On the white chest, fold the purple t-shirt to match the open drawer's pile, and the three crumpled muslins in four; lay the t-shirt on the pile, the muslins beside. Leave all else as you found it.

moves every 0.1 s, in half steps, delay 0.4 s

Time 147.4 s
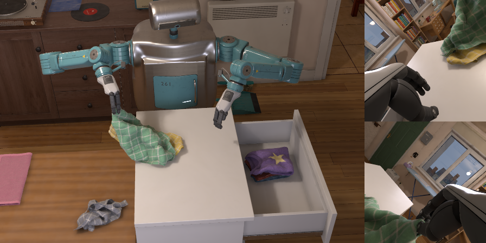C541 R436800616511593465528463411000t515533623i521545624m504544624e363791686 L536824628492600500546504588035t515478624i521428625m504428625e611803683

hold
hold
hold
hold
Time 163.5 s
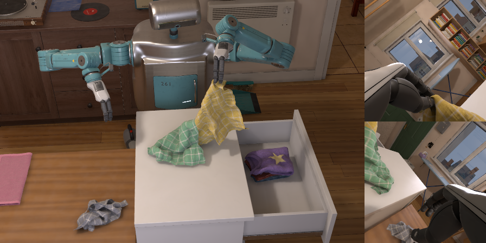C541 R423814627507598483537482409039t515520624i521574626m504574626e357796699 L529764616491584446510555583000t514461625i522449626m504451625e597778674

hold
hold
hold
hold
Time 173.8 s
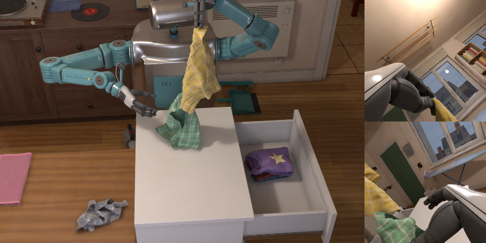C541 R469803630595532504505500400085t515496624i521597626m504597626e361801688 L513715625489550414507587550000t514461625i522449626m504451625e579756675

R530502502
R538502504
R542500503
R540502503e526504461
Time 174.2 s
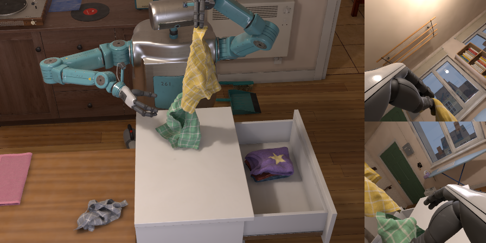C541 R470802630595531504505500400085t515496624i521597626m504597626e361801687 L513715625489550414507587550000t514461625i522449626m504451625e579756675

R540502503e525502463
R540502503e528506462
R542500503e530508461
R542502503e532508462
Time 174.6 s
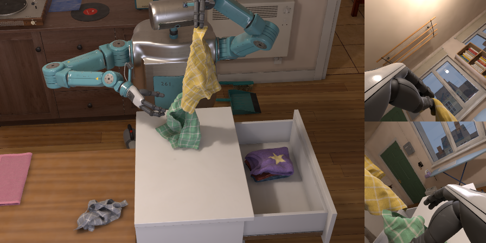C541 R478803631595531505505500400085t515496624i521597626m504597626e365802680 L513715625489550414507587550000t514461625i522449626m504451625e579756675

R542502503e533506464
R540502503e533508466
R532502501e527508473
R523502502e522504481
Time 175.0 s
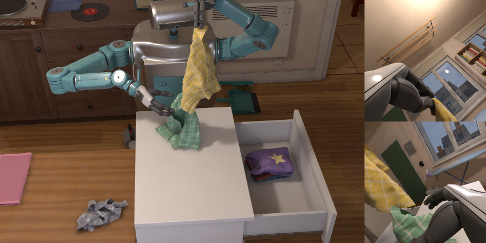C541 R487803631595531504505500400085t515496624i521597626m504597626e371803672 L513715625489550414507586550000t514461625i522449626m504451625e579756675

R513500501e511500490
Re503500497
hold
hold
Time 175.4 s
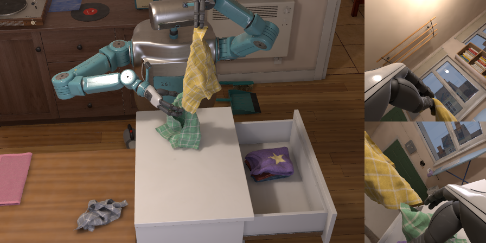C541 R494804632595531504505500400085t515496624i521597626m504597626e378805665 L513715625489550414507587550000t514461625i522449626m504451625e579756675

hold
Rt500504500i500498500m500497500
Rt500505500i500497500m500496500
Rt500505500i500497500m500496500
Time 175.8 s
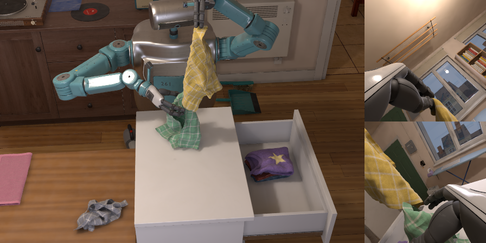C541 R496804632595531504505500400085t515496624i521597626m504597626e379805664 L513715625489550414507587550000t514461625i522449626m504451625e579756675

Rt500505500i500497500m500496500
Rt500505500i500497500m500495500
Rt500505500i500497500
Rt500505500i500497500m500495500
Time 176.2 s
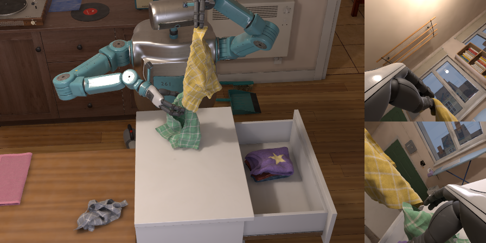C541 R496804632595531504505500400078t515500624i521594626m504594626e379805664 L513715625489550414507587550000t514461625i522449626m504451625e579756675

Rt500504500i500497500m500495500
Rt500504500i500497500m500495500
Rt500504500i500497500m500495500
Rt500504500i500497500m500495500
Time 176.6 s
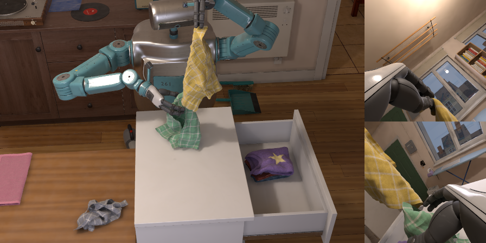C541 R496804632595531504505500400070t515505624i521591626m504589626e379805664 L513715625489550414507587550000t514461625i522449626m504451625e579756675

Rt500504500i500497500m500495500
Rt500504500i500497500m500494500
Rt500504500i500497500m500494500
Rt500504500i500496500m500494500
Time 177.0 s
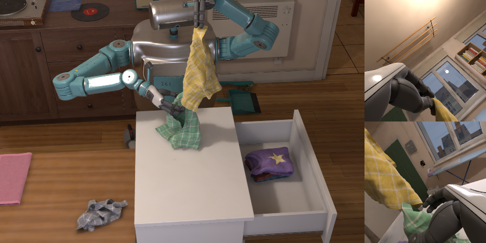C541 R496804632595531504505500400059t515511624i521587626m504582626e379805664 L513715625489550414507587550000t514461625i522449626m504451625e579756675

Rt500504500i500496500m500494500
Rt500504500i500496500m500494500
Rt500504500i500495500m500494500
Rt500504500i500495500m500494500
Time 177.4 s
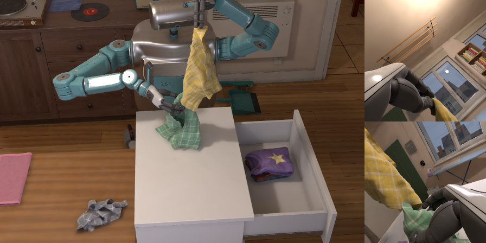C541 R496804632595531504505500400049t515515624i521583626m504575626e379805664 L513715625489550414507587550000t514461625i522449626m504451625e579756675

Rt500504500i500494500m500494500
Rt500504500i500494500m500494500
Rt500504500i500493500m500494500
Rt500504500i500493500m500494500
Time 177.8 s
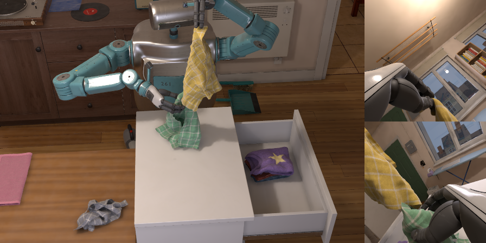C541 R496804632595531504505500400038t515520624i521578626m504568626e379805664 L513715625489550414507587550000t514461625i522449626m504451625e579756675

Rt500505500i500493500m500494500
Rt500505500i500493500m500494500
Rt500505500i500493499m500494499
Rt500505500i500493499m500493499
